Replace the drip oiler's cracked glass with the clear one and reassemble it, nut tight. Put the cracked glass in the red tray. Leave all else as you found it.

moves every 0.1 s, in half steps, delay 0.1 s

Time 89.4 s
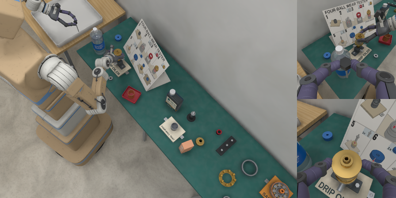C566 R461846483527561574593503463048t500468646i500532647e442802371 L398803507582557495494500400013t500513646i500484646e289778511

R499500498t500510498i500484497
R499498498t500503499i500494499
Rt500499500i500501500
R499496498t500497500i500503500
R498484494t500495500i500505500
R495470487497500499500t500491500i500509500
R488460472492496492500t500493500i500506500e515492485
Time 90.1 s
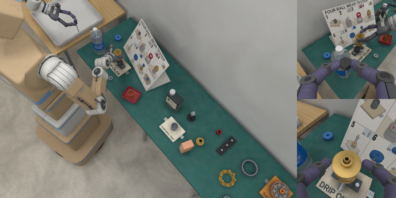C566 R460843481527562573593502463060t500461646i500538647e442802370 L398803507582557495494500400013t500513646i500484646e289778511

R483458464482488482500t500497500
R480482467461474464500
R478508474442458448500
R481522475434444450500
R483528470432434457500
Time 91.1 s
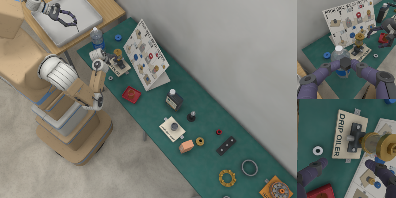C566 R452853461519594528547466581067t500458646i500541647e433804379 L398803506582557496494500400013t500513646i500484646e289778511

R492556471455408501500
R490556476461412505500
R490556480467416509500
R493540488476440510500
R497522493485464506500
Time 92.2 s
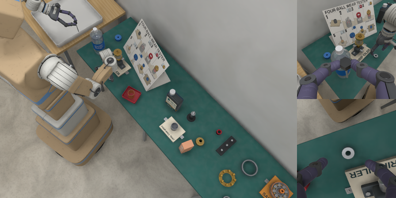C566 R449870454500600499467501594066t500458646i500541647e433802395 L398803507582557495494500400013t500513646i500484646e289778511

R494526500t500505500i500495500
R496532500t500505500i500495500
R497534499t500503500
R499532498t500507499i500489498
R501524497t500503499i500495499
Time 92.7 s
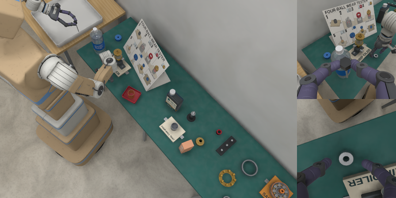C566 R448879455500600499467501595051t500466646i500534647e438800395 L398803507582557496494500400013t500513646i500484646e289778511

R499512498t500499500i500501500
hold
Rt500498501i500505501
Ri500505501
Rt500505500i500498501
Ri500497501
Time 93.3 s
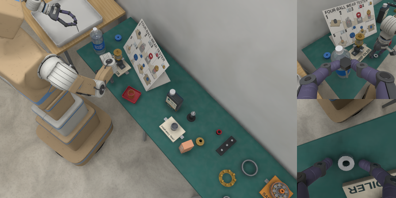C566 R448881455500600500467501595047t500467646i500530646e439800395 L398803507582557495494500400013t500513646i500484646e289778511

Rt500505500i500496501
Rt500505500i500496500
Rt500505500i500496500
Rt500505500i500495500
Rt500505500
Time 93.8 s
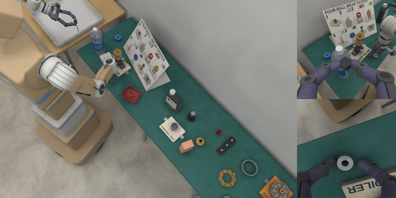C566 R448881455500600500467500595035t500475646i500527646e439800395 L398803507582557495494500400013t500513646i500484646e289778511

Rt500505500i500496500
Rt500505500i500496500
Rt500505500i500496500
Rt500505500i500496500
R499500498t500503499i500497499
Rt500507497i500489497
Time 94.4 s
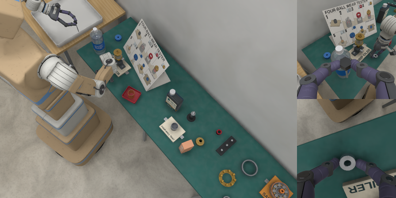C566 R448881455500600499467501595024t500481646i500522646e439800395 L398803507582557495494500400013t500513646i500484646e289778511

Rt500512495i500482494
Rt500513495i500481493
Rt500513495i500481493
hold
R498488496
R499476498500498500500
R503454501500494500500
R508436503500482500500
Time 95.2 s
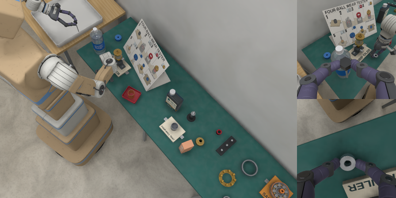C566 R448879455500600500467501594023t500482646i500522646e438800395 L398803507582557495494500400013t500513646i500484646e289778511

R525424513500448500500
R544416527500414500500e497476566
R551412535500396500500e493470577
R549416534500390500500e493468572
R544424534497388499500e503466559
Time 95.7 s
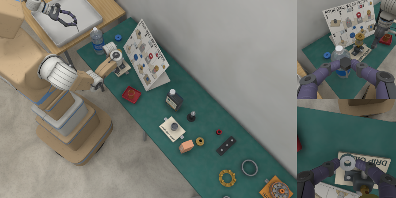C566 R457857462500600501415499553023t500482646i500522646e433796410 L398803507582557495494500400013t500513646i500484646e289778511

R541428535499386498500e514464550
R532438536499388498500e521466541
R523450534499390498500e526468532
R512456534499388498500e526466530
R500462537502390499500e523466529
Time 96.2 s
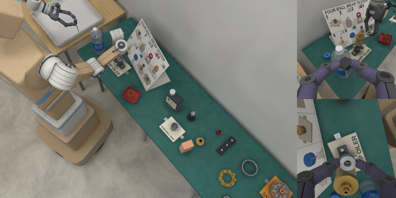C566 R466841472500600500413500452023t500482646i500522646e438787421 L398803507582557496494500400013t500513646i500484646e289778511

R489470535502392499500e518468527
R480474534502392499500e515468526
R477478533500398500500e520464526
R479484528500412500500
R487502516502442499500
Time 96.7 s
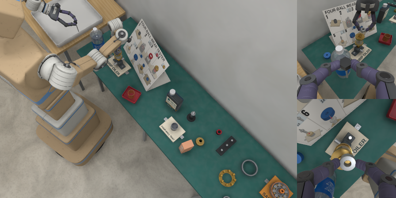C566 R462835483500600500493500400023t500482646i500522646e442778428 L398803507582557496494500400013t500513646i500484646e289778511

R494516502502476499500
R497512497501492502500
hold
hold
hold
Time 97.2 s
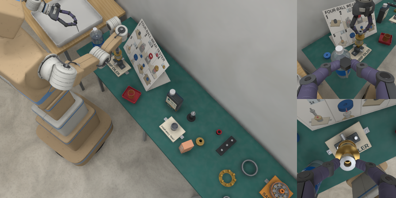C566 R461837484500600500512500401023t500482646i500522646e445777427 L398803507582557495494500400013t500513646i500484646e288778511

hold
hold
R499496492
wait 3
R498498496
hold
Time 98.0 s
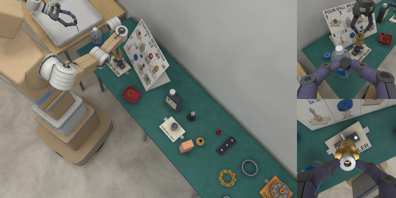C566 R461837484500600501512501401023t500482646i500522646e444777427 L398803507582557495494500400013t500513646i500484646e289778511

R498500494 Lt500489495i500520491
R498502496
R498502496
R498500496500502500500
R498498496500510500500
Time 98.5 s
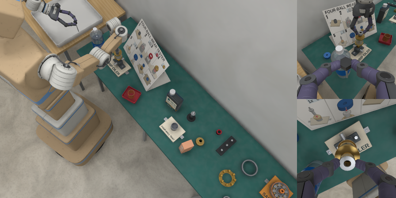C566 R461839484500600500512500401023t500481646i500521646e445777427 L398803507582557495494500400013t500514646i500484646e288778511

R498498496500524500500
R500498496500548500500
R500498496502570499500
R500498496502588499500
R500498496500604500500
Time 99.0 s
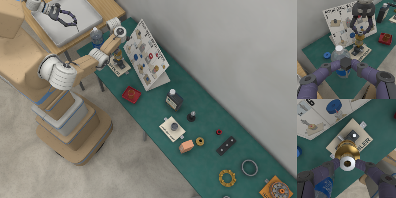C566 R461839484500600501470501405023t500481646i500521646e441781425 L398803507582557495494500400013t500514646i500484646e289778511

R500498496500608500500
R500498496500606500500
R500498496500604500500
R500498494500606500500
R500498494502608499500
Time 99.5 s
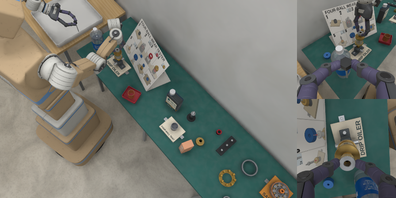C566 R461839484500600500406500466023t500481646i500521646e438785423 L398803507582557495494500400013t500514646i500484646e289778511

R500498494502608499500
R498498494500606500500
R498498496500608500500
R498498496500604500500
R498498494500606500500
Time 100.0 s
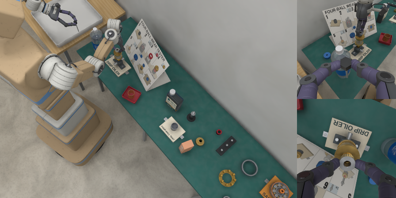C566 R461839483500600500429500571023t500481646i500521646e436788420 L398803507582557495494500400013t500514646i500484646e289778511

R498498494500608500500
R498498496500606500500
R498498496500606500500
R498498496500608500500
R498498496500604500500
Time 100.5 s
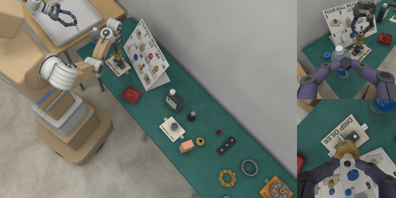C566 R461839483500600500524500597023t500482646i500521646e436788420 L398803507582557495494500400013t500514646i500484646e288778511

R498498496500604500500
R498498496500606500500
R498498496500606500500
R498498496500606500500
R499498498498606501500e497474529
